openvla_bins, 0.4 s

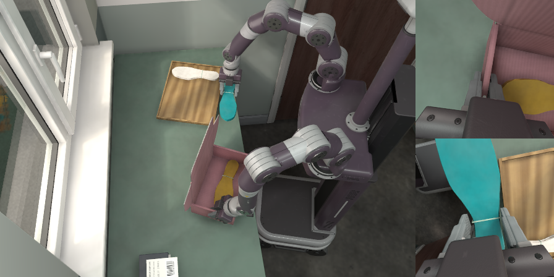R 97 -211 1772, -1 64 77, -99 -12 8, 55. L 21 296 1556, -51 30 81, 30 -82 49, 14. Base. Camera 1541, 0 -52 -85

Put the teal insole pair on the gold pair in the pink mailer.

128 128 128 128 128 128 121 119 116 136 128 116 108 33 128 128 128
